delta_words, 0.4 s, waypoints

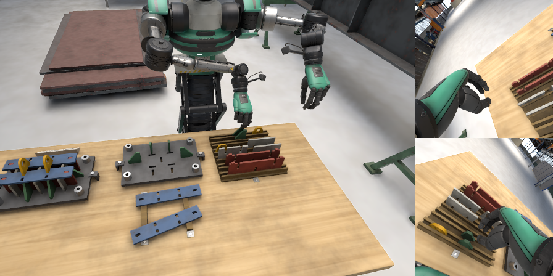R 186 680 835, -2 100 2, 22 2 -98, 13, tips 15 33 125, 24 61 126, 6 61 126, -10 41 66, -21 39 59. L 382 508 748, 1 100 0, -20 0 98, 15, tips 15 -32 124, 23 -62 125, 6 -62 125, -10 -40 66, -22 -39 60. Base. Camera 794, 3 68 73, 100 -4 0

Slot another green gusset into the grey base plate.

R right 12 down 19 away 4 ccw 2 open 1t500500500i500500500m500500500r500500500l500500500 L right 0 open 1t500499500i500501500l500500500
